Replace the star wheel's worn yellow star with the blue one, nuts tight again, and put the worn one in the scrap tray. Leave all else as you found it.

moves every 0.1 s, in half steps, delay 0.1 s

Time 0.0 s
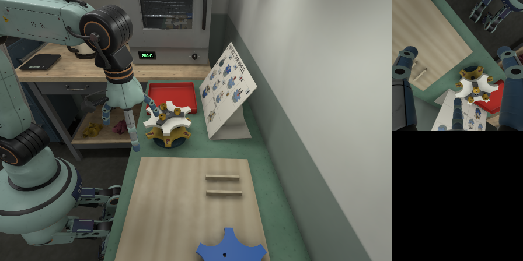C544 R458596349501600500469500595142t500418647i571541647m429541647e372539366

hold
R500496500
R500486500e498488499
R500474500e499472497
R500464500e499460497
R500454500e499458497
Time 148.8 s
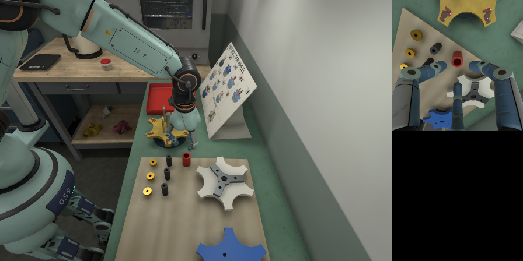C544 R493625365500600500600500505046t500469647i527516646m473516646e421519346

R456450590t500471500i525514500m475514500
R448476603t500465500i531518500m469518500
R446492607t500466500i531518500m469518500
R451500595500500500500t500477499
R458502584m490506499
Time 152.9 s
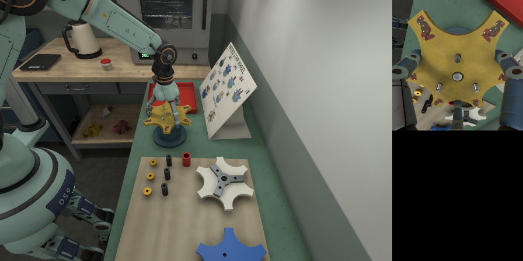C544 R474627402500600500600500505127t500429648i561536648m438536648e413517362

R500444500
R500456500
R500476500
R500490500
hold
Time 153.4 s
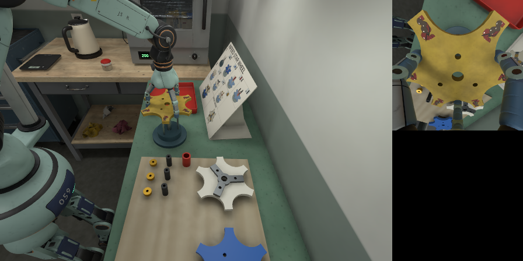C544 R474616402500600500600500506127t500429648i561537648m438536648e409513359

hold
R500500518
R498498538t500544499i442464490m560466491
R495498562
R495500580
R496500592
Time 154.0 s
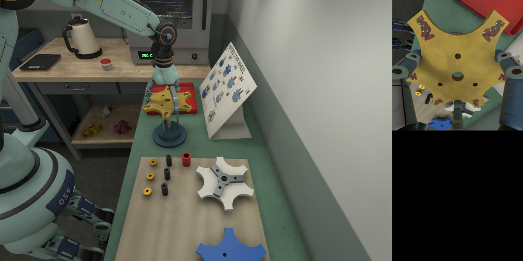C544 R474615409500600500600500505127t500429648i562536648m438537648e410515363

R495500596
R493500600
R493500600
R495498600
R495500600
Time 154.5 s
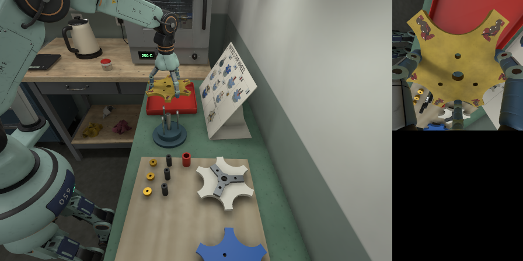C544 R472616435500600499600500505127t500429648i562536648m438537648e413525378

R495508598
R495518596
R494538586i440466490m558465491
R496556572
R498572550
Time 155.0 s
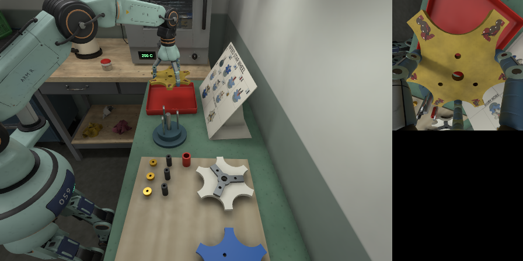C544 R471620461500600499600500506127t500429648i562536648m438537648e416544395

R499580530
R501574512
R500558504
R500530500
hold
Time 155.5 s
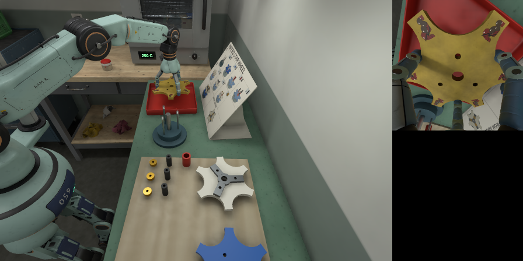C544 R470639469500600500600500506127t500429648i562536648m438536648e418558402

hold
hold
hold
R500514500
R500532500
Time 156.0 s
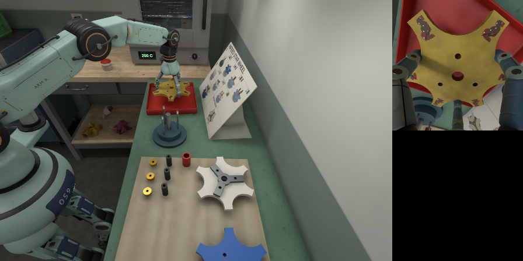C544 R470640469500600500600500506127t500429648i562536648m438536648e418558402

R500544500
R500548498
R500540498
R500532500t500533502i454472498m546473498
R500522500t500511502i484491503m516491503
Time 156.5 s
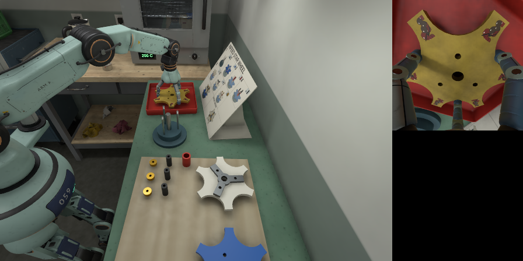C544 R470652469500600500600500506127t500429648i562536648m438536648e420563403

R500516500t500499500i501501500m499501500
Rt500497500i502502500m497502500
Rt500496500i504503500m496502500
Rt500491499i506503500m495503500
Rt500490498i507503499m495502499
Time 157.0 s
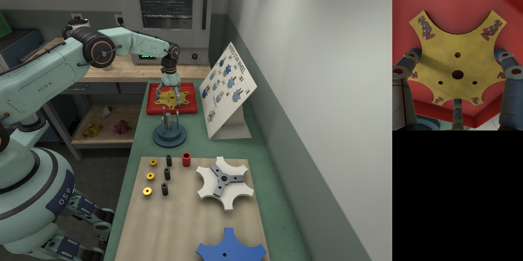C544 R470654469500600500600500506137t500424648i566539648m434539648e420564403

R500502500t500492498i506503498
R500498500t500498499i504502498
R500478500t500502501
R500452500t500503501i501500500
R500418498i499499501
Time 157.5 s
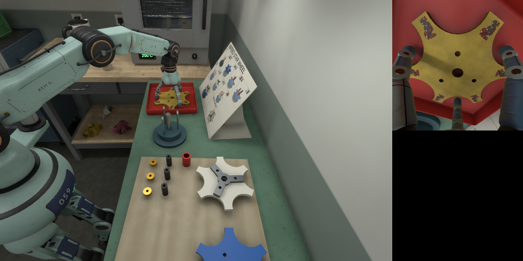C544 R470651469500600500600500506142t500416646i573542646m430541647e420564403

R501392494i498499501
R506378479
R513378455
R523400424
R532426397
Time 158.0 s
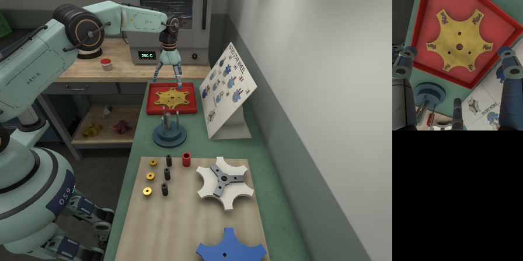C544 R472625464500600500600500506142t500418647i571541647m429541647e418548397

R538458379
R539482371498502502500
R541494368
R541498370
R539500368500502500500
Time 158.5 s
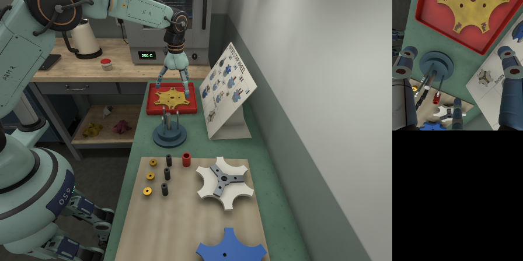C544 R483614429500600500600500505142t500418647i571541647m429541647e418529377

R539500368
R539500370
R541500370
R541500370
R541500368498502500500
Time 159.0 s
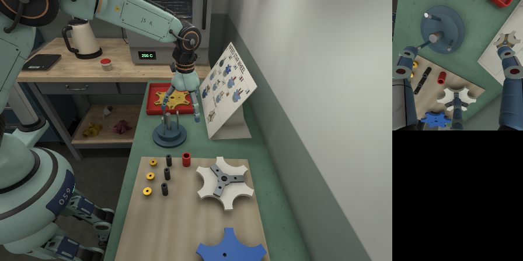C544 R493614393500600501600500504142t500418647i571541647m429541647e419521359

R539500368
R541500370
R541500370
R541500372498502500500
R541500370
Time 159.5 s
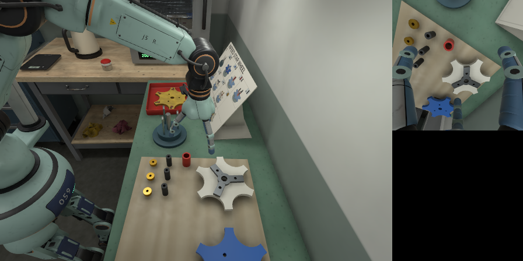C544 R504614357500600501600500503142t500418647i571541647m429541647e423520345

R541500370
R539500368
R539500370500502500500
R541500372
R541500372
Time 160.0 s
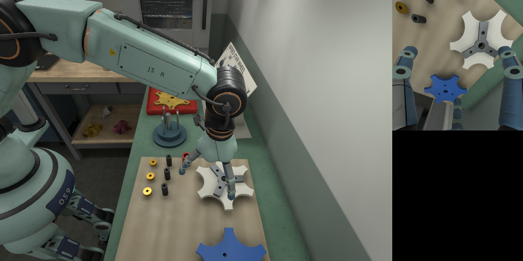C544 R515614322500600501600500502142t500418647i571541647m429541647e430527330

R541502368
R541504370498502500500
R540516378
R537534385
R527560417
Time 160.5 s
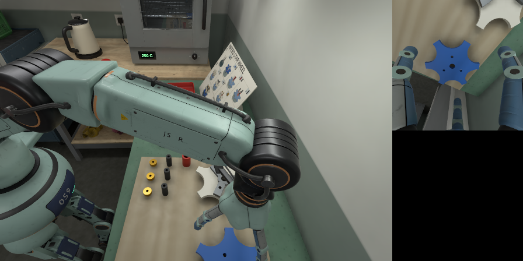C544 R525616287499600501600501501142t500418647i571541647m429541647e441545313

R518580448
R509578477
R503564492
R502538500
hold
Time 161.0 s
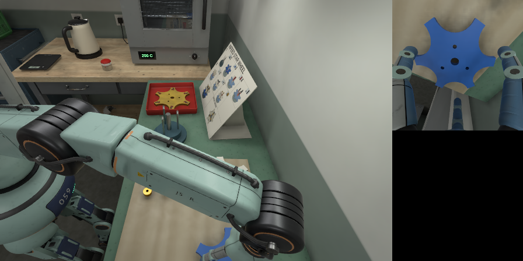C544 R528634277500600500600500501142t500418647i571541647m429541647e447563305

hold
hold
hold
R496516496
R493534491500502500500
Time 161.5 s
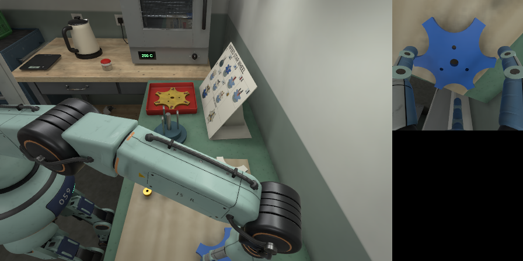C544 R528635277500600500600500501142t500418647i571541647m429541647e447563305

R493538491
R496536496
R498534498
R500530500
R500530500
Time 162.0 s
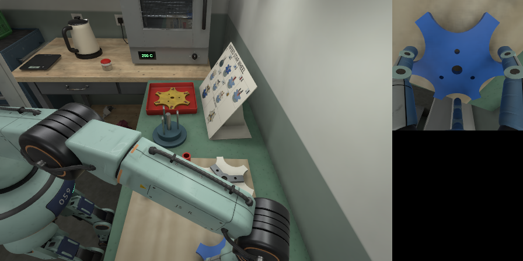C544 R527645275500600500600500500142t500418647i571541647m429541647e447564304

R500528500
R500518500
hold
hold
Rt500506500i495497500m505497500
Rt500512500i489494500m510494500
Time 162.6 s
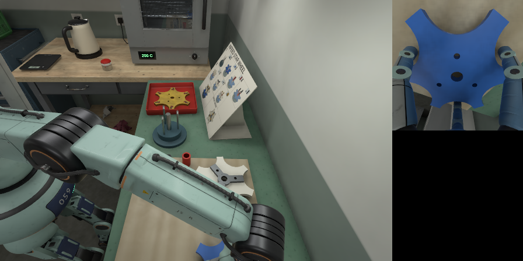C544 R527649275500600500600500500142t500418647i571541647m430540647e447567304

Rm509495499
Rt500506501i498498501m503499501
Rt500517504i477486505m525485505
Rt500535503i453472499m548472499
Rt500546499i440465491m560464490
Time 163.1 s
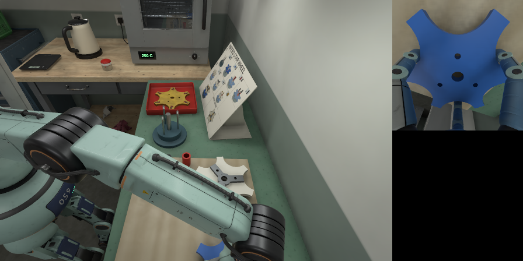C544 R527649275500600500600500500128t500427648i563536648m438536648e447567304

R500498500
R500490500
R500476500
R500456502
R498428504
R495406509
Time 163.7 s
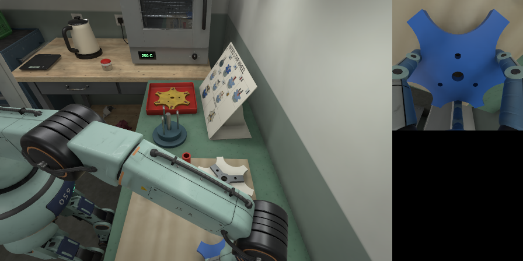C544 R527644276500600500600500500127t500429648i562536648m438536648e447564304

R489398525
R481406542
R473418563
R465438579500498500500
R460460590
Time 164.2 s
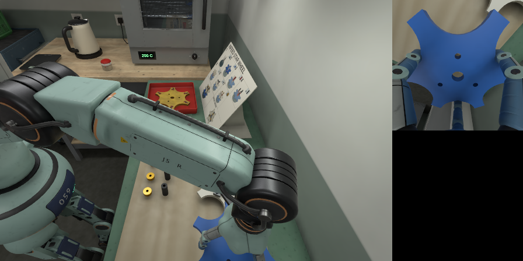C544 R523620284500600500600500500127t500429648i562536648m438536648e441546310

R457478598
R457490600
R459496600500498502500
R459498600
R456498602502498500500
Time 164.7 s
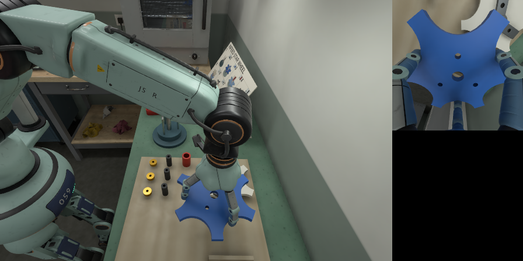C544 R512615310500600499600500501127t500429648i562536648m438536648e430527324

R456498602502498500500
R457498600
R457498598
R457498600
R457498600502498500500
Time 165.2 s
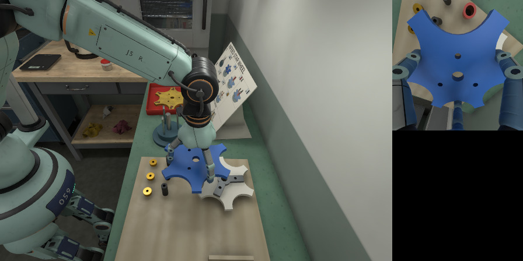C544 R501615338500600500600500502127t500429648i562536648m438536648e421517336

R459498600
R459498600500498502500
R459498600
R459498600502498500500
R457500600t500544499i441467491m558463490
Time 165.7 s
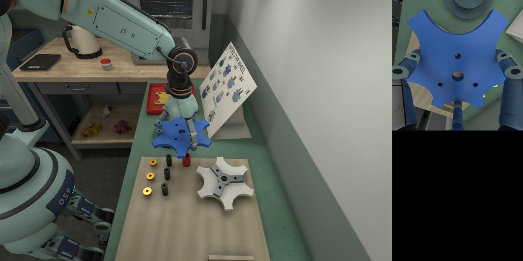C544 R490615365500600499600500504127t500429648i562536648m438536648e414513346

R457500600
R459498598500498500500
R459498596
R462500586
R473506561
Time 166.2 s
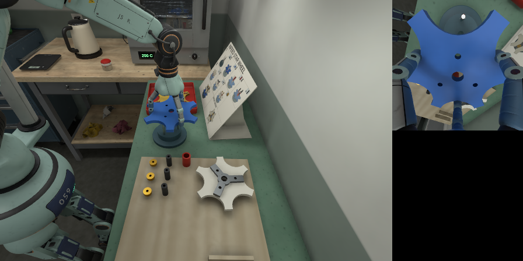C544 R478615392500600499600500505127t500429648i561537648m438536648e409512355

R486512535
R494518515
R499518506
R500510502i442466491m559464490
hold
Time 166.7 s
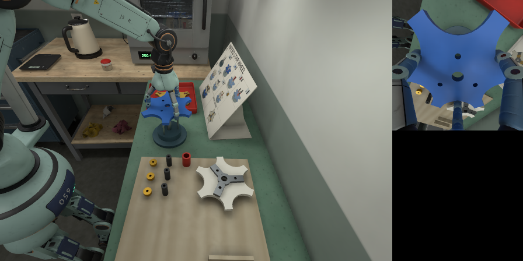C544 R474618402500600500600500505127t500429648i561537648m438536648e410514360

hold
R500500498
hold
R500504500
R498508500500498500500
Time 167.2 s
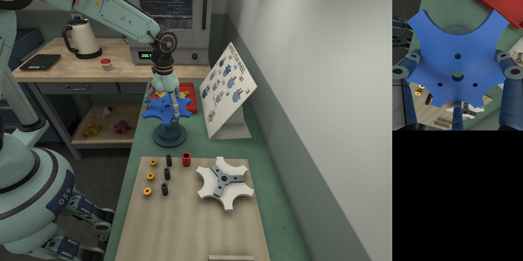C544 R474619402500600500600500505127t500429648i561537648m438536648e410514360

R498512500
R500512500
R500514500
R500514500
R500516500
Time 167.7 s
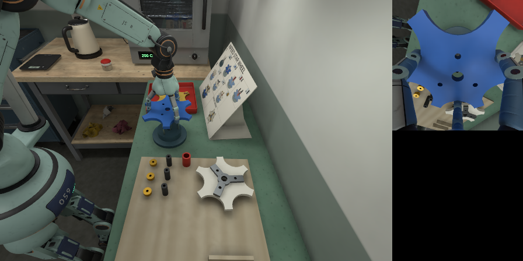C544 R474623402500600500600500506127t500429648i561537648m438536648e411515361

R500518500
hold
hold
hold
hold
R500520500
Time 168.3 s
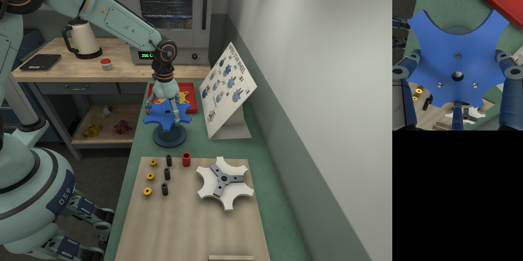C544 R474626402500600500600500506127t500429648i561537648m438536648e412516361

R500544500m560465490
R500558500
R500558500
R500556500
R500552500t500533502i455473498m546472497
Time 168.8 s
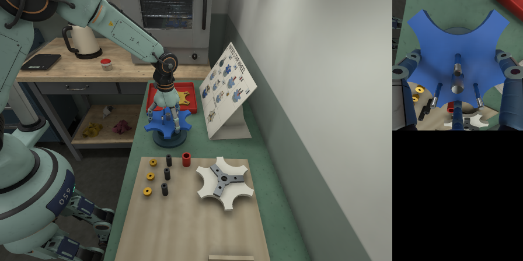C544 R474637402500600500600500506127t500429648i562536648m438536648e417520364

R500540500t500511502i485491503m516491503
R500526500t500499500i501501500m499501500
Rt500497500i503502500m497502500
Rt500496500i503502500m496502500
Rt500491499i505502500m495503500
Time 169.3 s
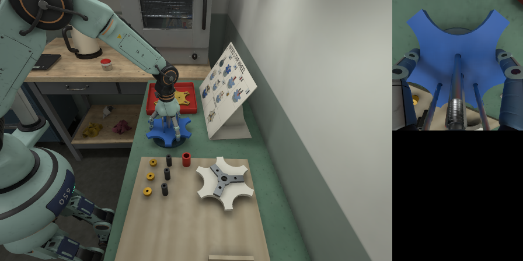C544 R474646402500600500600500506131t500426648i563537648m436537648e420525366

R500502500t500493499i505502499m496502499
Rt500496499m497501499
Ri502501499m498501499
R500488498
R500464500
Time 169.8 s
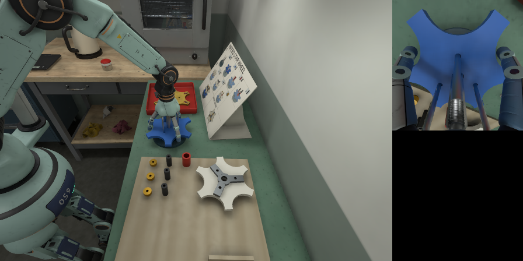C544 R474646402500600500600500506142t500418647i570541647m430540647e420525366

R500438500t500512500i491494500m510494500
R498420500
R500412500t500511499i491495499m509495499
R500410500t500507499i492496499m508495499
R505416492t500506500i491495500m509495500
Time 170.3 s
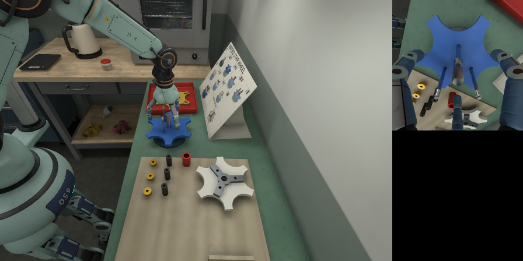C544 R474629402500600500600500506124t500430647i561535647m440535647e413517362

R510420479t500505500i490494500m510494500
R526442451t500506500i490494500m511494500
R543474418t500507500i491494500m510494500
R554496399t500508500i490494500m510494500
R556504392t500508500i490494500m510494500
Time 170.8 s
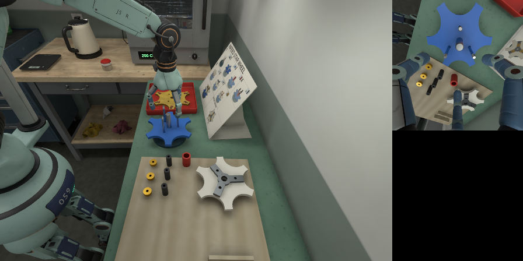C544 R479612391500600500600500506095t500440647i547527647m454526647e409512355

R552518397t500508500i490494500m510494500
R549540407t500509500i489494500m511494500
R538564428t500509500i489494500m510494500
R526582451t500512500i495497500m505498500
R513584475t500512500i495497500m504498500
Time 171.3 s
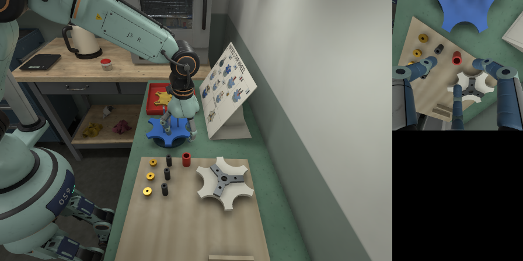C544 R493620365500600500600500506063t500453647i532518647m469518647e418516346

R505574491t500512500
R500548498t500503499i493496498m507496498
R498522500t500510497i484491494m516490494
Rt500504499i495497498m505497498
Rt500511497i491495496m509495496
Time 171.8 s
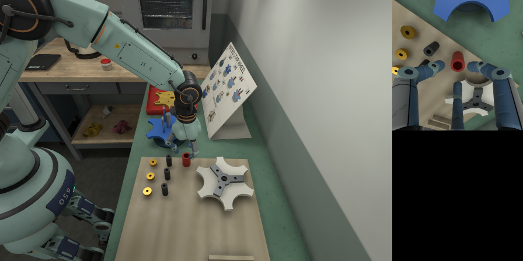C544 R494636362500600500600500506039t500467646i522512645m478513645e425522346

Rt500498502i509506503m491506503
R502512502
R502532500
R500542500
R500540500
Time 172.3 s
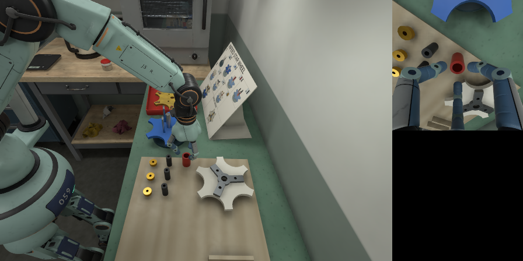C544 R494638362500600500600500506041t500470646i524514646m476514646e427524347

R500536500
R500532500
R500524500
hold
hold
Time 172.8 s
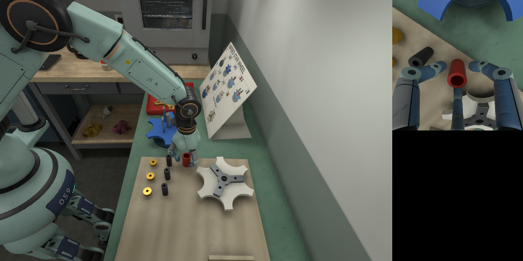C544 R494648362500600500600500506045t500469647i526516646m474516646e430528347

Rt500506500i496497501m504497501
Rt500512500i490494501m509494501
Rt500512500i490494500m510494500
Rt500503499i496497498m504498498
Rt500507497i490494495m509495496
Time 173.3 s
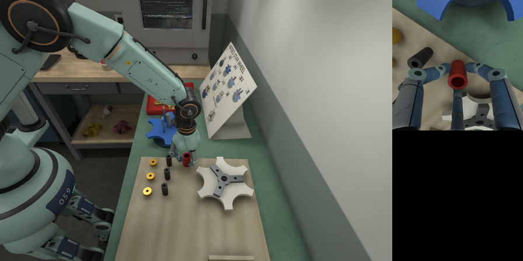C544 R494648362500600500600500506028t500479647i520512648m480512647e430528347

Rt500512494i484491491m515491492
Rt500515494i482490491m518490491
R500496500
R500492500t500513494
R500478500
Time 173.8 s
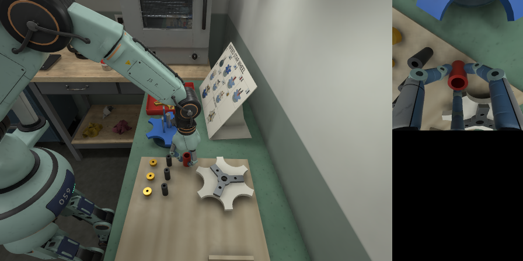C544 R494648362500600500600500506025t500481646i518510646m481511646e430528347

R500462500
R500438500
R500416502
R497400506
R493392511
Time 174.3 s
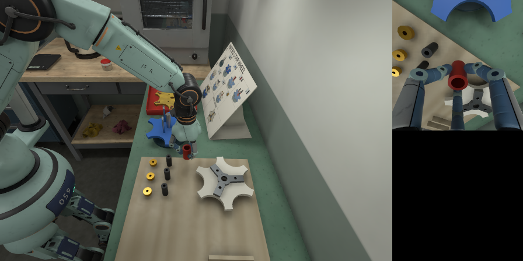C544 R494635362501600500600499506025t500481646i518510646m481511646e425522346

R482402532
R471416557
R461446578
R453470593
R449490599
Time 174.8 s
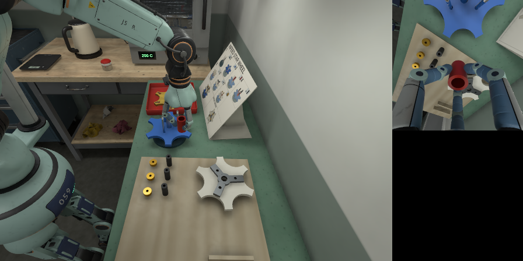C544 R488611374501600500600499506025t500481646i518510646m482511646e413513348

R451496599
R456500588
R464502572
R477508548
R487514527
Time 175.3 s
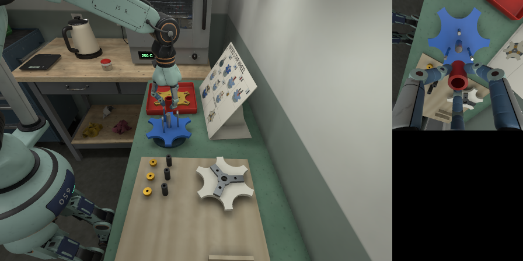C544 R477610396500600499600500506025t500481646i518510646m482511646e408512357

R495518511
R498520504
R500522502
R500520500i482492491
R500512500
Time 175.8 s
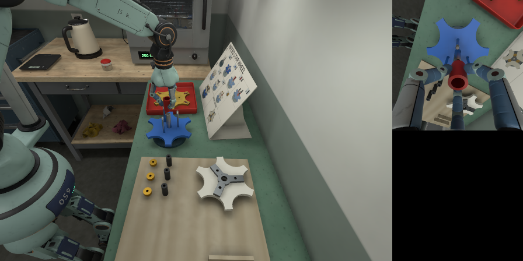C544 R474615402500600500600500506025t500481646i518510646m482511646e409513359

hold
hold
R496500498
hold
hold
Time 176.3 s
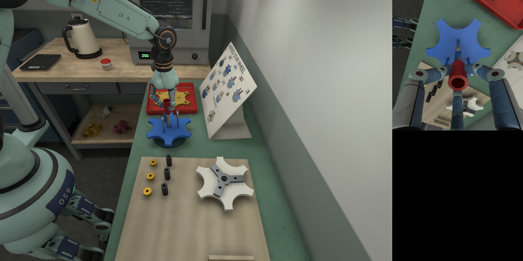C544 R474616402500600500600500506025t500481646i518511646m481511646e409513360

R498500500
hold
hold
R500510500
R500522500
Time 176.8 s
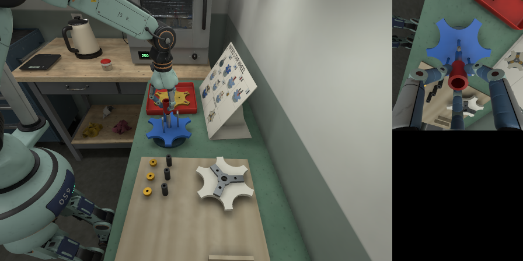C544 R474617402500600500600500506025t500481646i518511646m481511646e409513359

R500530500
R500534500
R502548500
R502558500
R500560500
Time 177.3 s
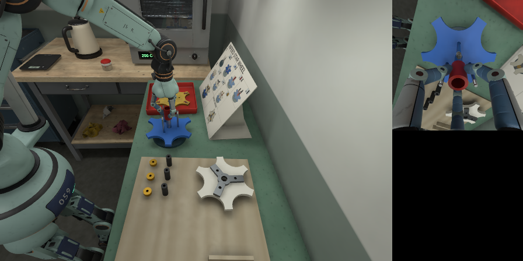C544 R474627402500600500600500506025t500481646i518511646m481511646e412516361

R500552500t500510496i487493494m513493494
R500538500t500503498i495497498m505498498
R500524500t500499500i501501500m499500500
R500512500t500497500i503502500m497501500
Rt500495500i504503500m496502500
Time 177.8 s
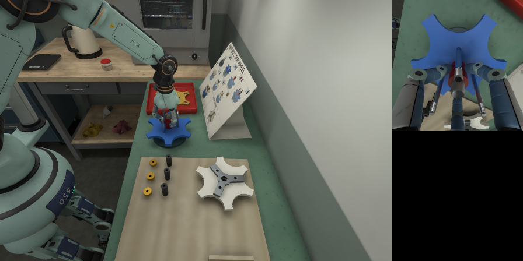C544 R474638402500600500600500506028t500479646i519512646m480511646e417520364

R500500500t500489500i508504500m492505500
Rt500491500i506503500m495504500
hold
R500496500
R500480500
